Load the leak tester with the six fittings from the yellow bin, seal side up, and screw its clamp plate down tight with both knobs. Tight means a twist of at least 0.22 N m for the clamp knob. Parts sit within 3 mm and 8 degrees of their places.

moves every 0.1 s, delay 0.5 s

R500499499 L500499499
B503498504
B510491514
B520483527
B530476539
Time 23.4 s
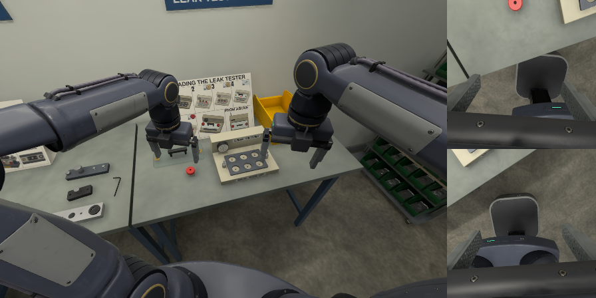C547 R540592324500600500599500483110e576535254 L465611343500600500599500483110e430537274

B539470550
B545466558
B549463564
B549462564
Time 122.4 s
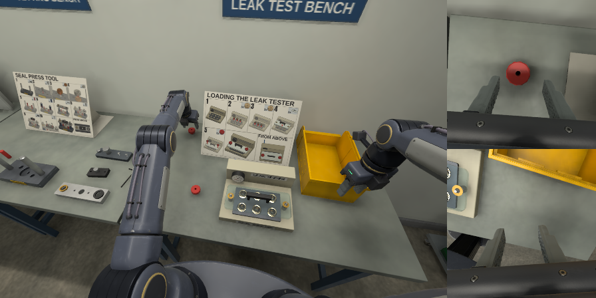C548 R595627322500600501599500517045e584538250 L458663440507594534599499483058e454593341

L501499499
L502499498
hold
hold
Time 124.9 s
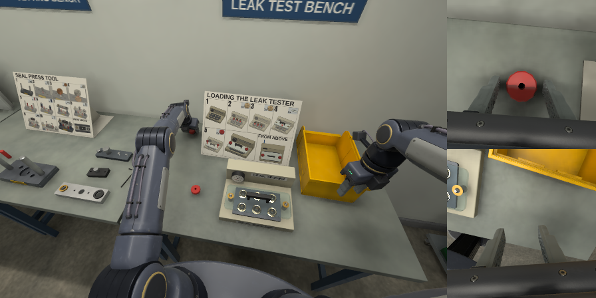C548 R595627322500600501599500517045e584538250 L457673443508589545598500483055e453595342

L499492499
L500484499
L500476499
L500474499
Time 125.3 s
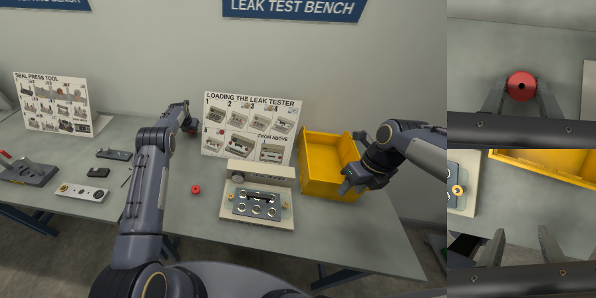C548 R595627322500600501599500517045e584538250 L457673443508589544598500483039e453595342

L500483499
L500493499
hold
hold
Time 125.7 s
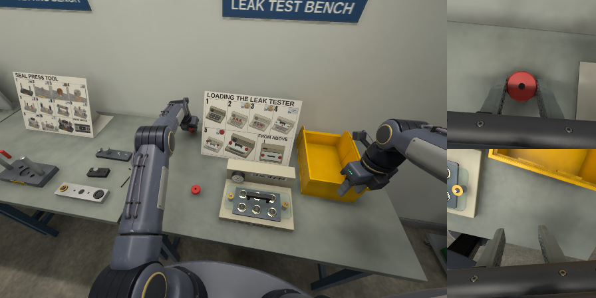C548 R595627322500600500599500517045e584538250 L457669443508589544598500483039e453593342

hold
hold
hold
L499499499
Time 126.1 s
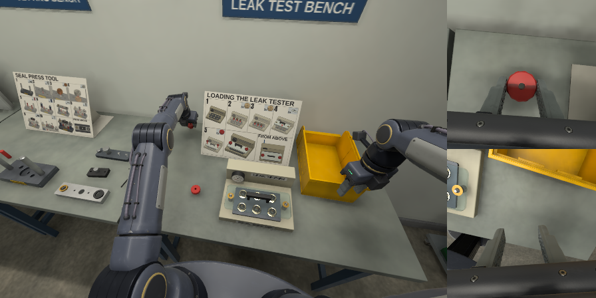C548 R595627322500600500599500517045e584538250 L457663443508589544599500483039e453590341

hold
L499499498
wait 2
L497493483
L493487466
L490482453501499500500
L490482446500498500500e494446467
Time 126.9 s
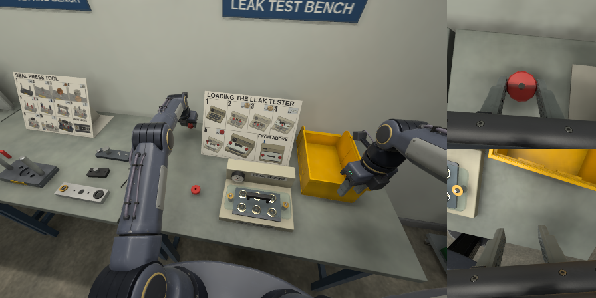C548 R595627322500600500599500517045e584538250 L457663443508589544599500483039e453590341

L489481441e494450463
L490480440499498500500
L493481439
L498481439499498500500
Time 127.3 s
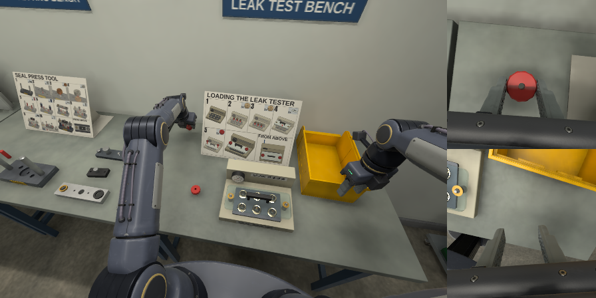C548 R595627322500600500599500517045e584538250 L455660436508589545599500483039e451579336

L506482440
L514484442499498500500
L523486445499498500500
L532488450499498500500
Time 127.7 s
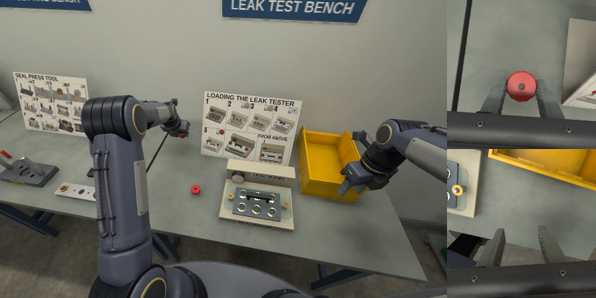C547 R595627322500600500599500517045e584538250 L451652412507589546599500485039e448556320

L541490454499498500500
L547492460499498500500
L551495466499498500500
L554497471500498501500
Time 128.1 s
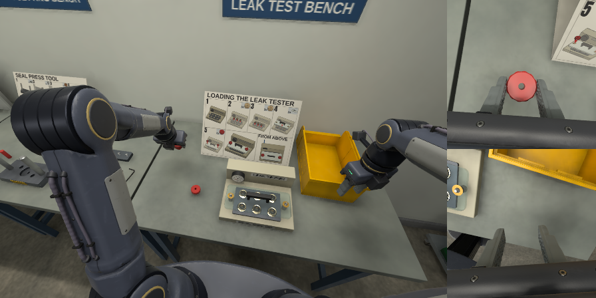C547 R595627322500600500599500517045e585538250 L453645386506589546599500488039e447541299

L555497475500498501500
L556498476500498500500
L558498475
L557498475500499499500
